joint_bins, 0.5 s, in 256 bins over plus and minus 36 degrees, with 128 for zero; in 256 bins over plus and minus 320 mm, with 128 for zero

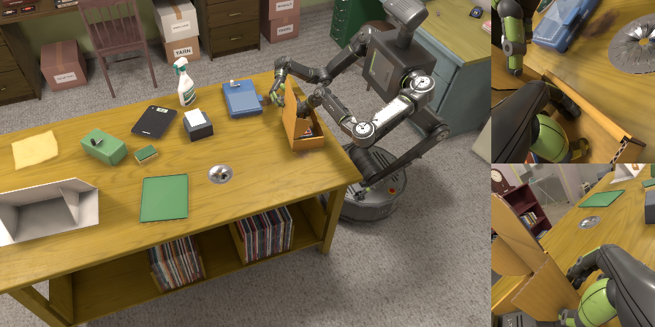R joints 33 14 -2 93 68 -82 24, 533 -92 891, -21 83 -52, 97 25 1, 31, tips 12 15 124, 24 61 126, 6 61 125, -10 41 66, -21 39 60. L joints 70 16 -86 100 40 -72 56, 469 -66 777, 1 3 -100, -86 52 0, 32, tips 16 -22 124, 23 -68 125, 6 -71 125, -10 -40 66, -21 -39 60. Torso joints 313. Base. Camera 1121 1221 2125, -18 -62 -76, -95 31 -3

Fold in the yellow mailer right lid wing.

106 128 119 169 79 159 184 53 128 128 128 128 125 128 128 125 128 128 128 128 128 128 128 128 128 128 128 128 128 128 92 127 128 128 128 127 128 128 128 128 128 128 128 128 128 128 128 128 128 128
